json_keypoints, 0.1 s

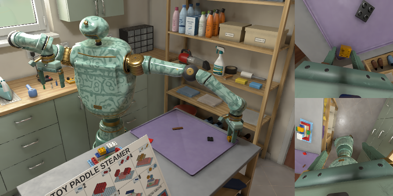R 403 -84 341, 0 0 -100, 0 -100 0, 110. L 119 814 28, 1 0 -100, -90 -44 -1, 46. Base. Camera 1313 772 838, -83 -31 -45, -35 94 -1
{"right": {"points": [403.0, -83.8, 461.2, 402.6, -19.0, 341.1, 402.6, -149.0, 341.3]}, "left": {"points": [117.6, 813.8, 147.6, 89.0, 799.4, 27.3, 148.3, 828.1, 27.8]}, "base": [0.0, 0.0, 0.000]}

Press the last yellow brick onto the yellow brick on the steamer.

{"right": {"points": [403.2, -84.0, 461.1, 402.8, -19.2, 341.0, 402.9, -149.2, 341.1]}, "left": {"points": [116.9, 813.7, 146.1, 88.3, 799.3, 25.8, 147.7, 828.0, 26.3]}, "base": [-0.1, 0.0, 0.000]}
